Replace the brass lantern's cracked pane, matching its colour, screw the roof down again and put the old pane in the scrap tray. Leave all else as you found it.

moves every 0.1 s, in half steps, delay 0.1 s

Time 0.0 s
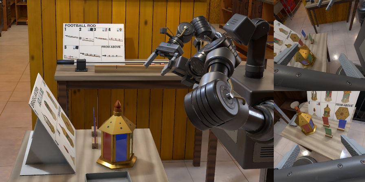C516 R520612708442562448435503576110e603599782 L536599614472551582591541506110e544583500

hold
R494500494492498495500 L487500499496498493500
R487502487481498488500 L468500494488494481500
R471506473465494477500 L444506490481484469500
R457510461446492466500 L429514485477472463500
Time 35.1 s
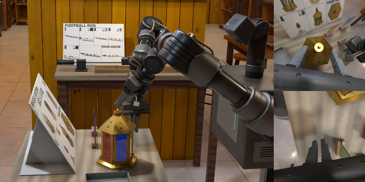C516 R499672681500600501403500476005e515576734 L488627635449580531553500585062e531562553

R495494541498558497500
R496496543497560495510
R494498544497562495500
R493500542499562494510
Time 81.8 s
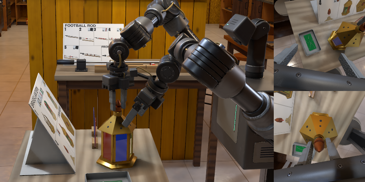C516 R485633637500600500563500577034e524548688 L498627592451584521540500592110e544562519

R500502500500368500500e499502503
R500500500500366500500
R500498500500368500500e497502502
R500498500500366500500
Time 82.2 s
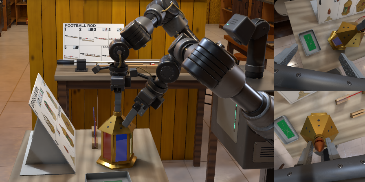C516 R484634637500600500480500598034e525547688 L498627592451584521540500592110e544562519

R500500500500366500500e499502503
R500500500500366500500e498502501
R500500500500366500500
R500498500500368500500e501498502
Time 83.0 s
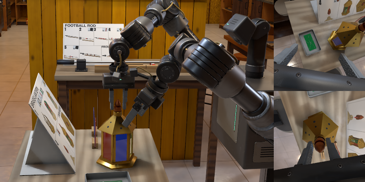C516 R484634637500600500408500460034e524548688 L498627592451585521540500592110e544562519

R500498500500368500500
R502498499500376500466
R502498499500418500500
R501500502502462499500
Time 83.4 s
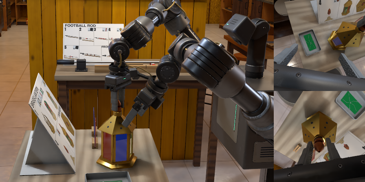C516 R484633637500600500469500405034e527545686 L498627592451584521540500592110e544562519

hold
hold
R500500500500502500500
hold
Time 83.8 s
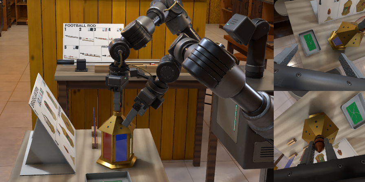C516 R485633637500600500477500403025e527545686 L498627592451584521540500592110e544562519

hold
R500500500500550500500
R500500500500598500500
R500500500500628500500
R500500500500630500500
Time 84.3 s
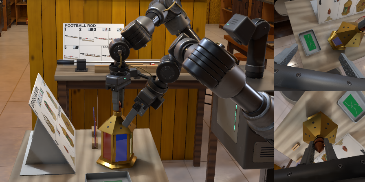C516 R484633637500600500440500420025e525547688 L498627592451584521540500592110e544562519

R500500500500630500500
R500500500500632500500
R501502502500630500500
R501502502500630500500
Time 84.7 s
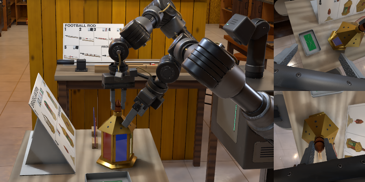C516 R484633637500600500400500494025e520552690 L498627592451584521540500592110e544562519

R501502502500630500500
R503502501500632500500e487514506
R503502501500632500500e497504502
R503502501500630500500e500500500
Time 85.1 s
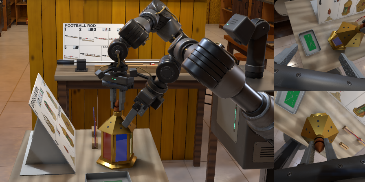C516 R484633637500600500431500573025e517555691 L498627592451585521540500592110e544562519

R503502501500630500500e500500500
R504502500500630500500e500500500
R504502500500632500500e502500499
R504502500500632500500e502498496
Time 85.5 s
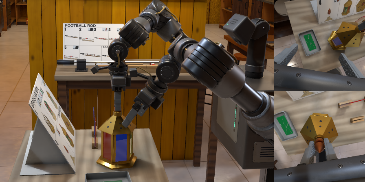C516 R484633637499600500511500599025e517555692 L498627592451585521540500592110e544562519

R503502498499630498500e501500497
R503502498499630498500e499498498
R503502498499632498500e497502499
R503502498500630500500e499500498
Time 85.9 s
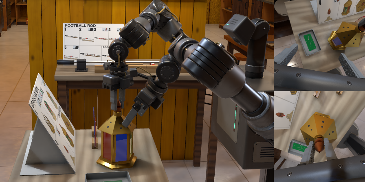C516 R484633638499600500584501555025e518554691 L498627592451584521540500592110e544562519

R503502498500630500500e497504499
R502502499499630498500e499500498
R501502497499630498500e497502499
R501502497500630500500e500500500
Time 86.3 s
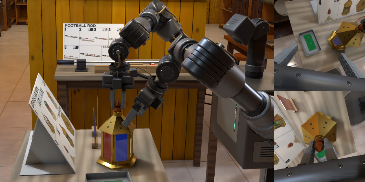C516 R484634638500600500596500472025e517554691 L498627592451585521540500592110e544562519

R501502497500632500500e497504499
R501502497500622500515
R501502497500582500509
R501502497500536500500
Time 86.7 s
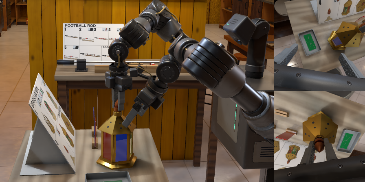C516 R484634637500600500544500410026e516556691 L498627592451585521540500592110e544562519

R500500500500508500500
hold
hold
R500500500500492500500
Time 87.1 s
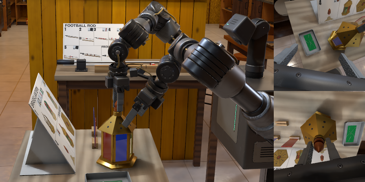C516 R484634637500600500536500407034e516556691 L498627592451584521540500592110e544562519

R500500500500450500500e511488498
R502500499500404500500
R502500499500374500500
R502500499500368500500e522478493
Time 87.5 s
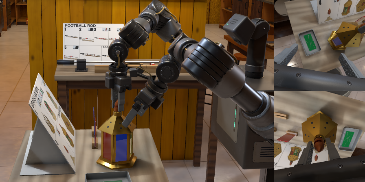C516 R484634637500600500570500429034e518554691 L498627592451585521540500592110e544562519

R500500500500368500500
R500498500500368500500
R500498500500366500500e522478491
R501500502500368500500
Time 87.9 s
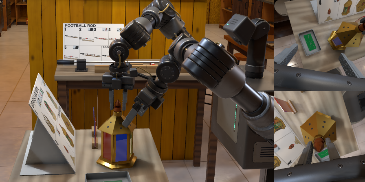C516 R484634637500600500600500509034e522550689 L498627592451585521540500592110e544562519

R501500502500366500500e513488494
R500500500500366500500
R498500501500368500500e502498499
R500500500500368500500e498500501
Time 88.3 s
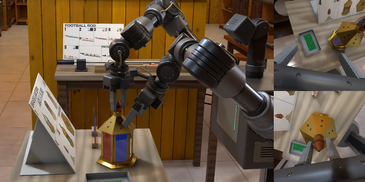C516 R484634637500600500556500583034e524548688 L498627592451585521540500592110e544562519

R500498500500368500500
R500500500500368500500e500502500
R500500500500366500500
R500500500500366500500e497504502
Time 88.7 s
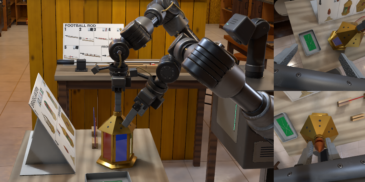C516 R484634637500600500472500596034e524548688 L498627592451585521540500592110e544562519

R500498500500366500500e495502503
R500500500500368500500
R500500500500368500500e498500501
R501500502500366500500
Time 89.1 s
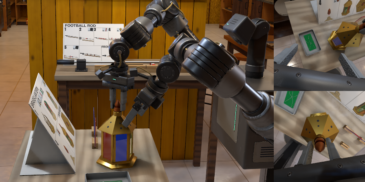C516 R484634637500600500408500539034e524547688 L498627592451585521540500592110e544562519

R502500499500368500500e499502503
R500500500500368500500e500502500
R500500500500366500500e500502500
R500500500500366500500
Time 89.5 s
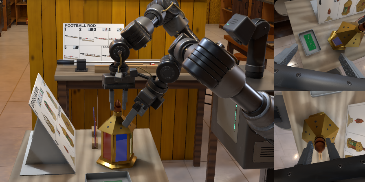C516 R484634637500600500412500453034e524548688 L498627592451584521540500592110e544562519

R500500500500366500500
R501498502500376500466
R500498500500416500500
hold
